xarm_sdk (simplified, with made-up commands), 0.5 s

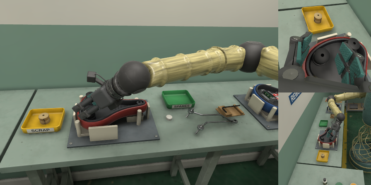R 613 381 108, 48 55 -68, 74 -67 -1, 65. Camera 87 383 511, 78 -27 -56, -30 -95 5
arm.set_servo_cartesian([613.1, 380.9, 107.7, -178.8, -47.0, 47.0])
arm.set_gripper_position(496)

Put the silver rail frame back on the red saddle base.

arm.set_servo_cartesian([587.0, 307.3, 144.6, -179.5, -47.0, 53.1])
arm.set_gripper_position(500)
